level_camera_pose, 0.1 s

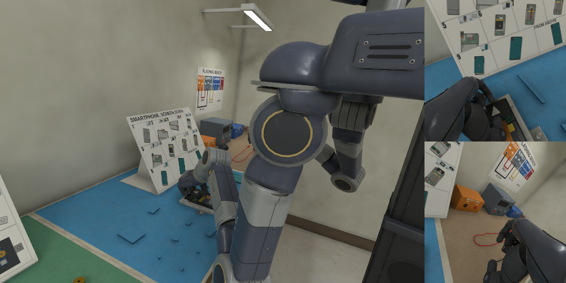R 216 314 1030, -15 94 30, -29 -33 90, 22, tips 17 21 106, 17 72 108, 6 44 75, -10 40 66, -21 39 60. L -26 413 735, 18 92 34, 88 0 -47, 17, tips 17 -24 107, 17 -68 108, 6 -44 64, -10 -42 57, -22 -41 52. Base. Camera 434, 2 28 96, 100 -8 0
R554579508485594530471467590022t500500500i500500500m500500500r500500500l500500500 L493603434518592534588500453017t500500500i500500500m500500500r500500500l500500500 B500500500

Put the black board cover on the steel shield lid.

R554579508485594530471466590022 L493604434517592534589500455002t500496498i501505498m500500501l501501500
